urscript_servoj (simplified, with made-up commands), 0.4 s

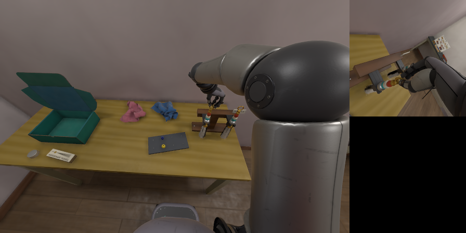R joints 147 -6 10 88 -42 -62 106, 546 -157 311, -1 1 -100, 30 -95 -1, 7, tips 12 29 104, 18 45 105, 3 52 105, -10 44 102. Torso joints 844. Base. Camera 130 3 694, 65 3 -76, 5 -100 0
servoj([2.5685, -0.1086, 0.1760, 1.5314, -0.7410, -1.0899, 1.8459])
rq_move(233)
set_thumb([0.012, 0.029, 0.104])
set_index([0.018, 0.045, 0.105])
set_middle([0.003, 0.052, 0.105])
set_ring([-0.010, 0.044, 0.102])
set_torso([0.844])
set_base([0.000, 0.000, 0.0000])

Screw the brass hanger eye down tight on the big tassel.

servoj([2.7284, 0.2715, 0.2523, 1.8477, -1.1304, -0.5619, 1.1609])
rq_move(207)
set_thumb([0.012, 0.026, 0.104])
set_index([0.018, 0.053, 0.105])
set_middle([0.003, 0.054, 0.105])
set_ring([-0.010, 0.054, 0.102])
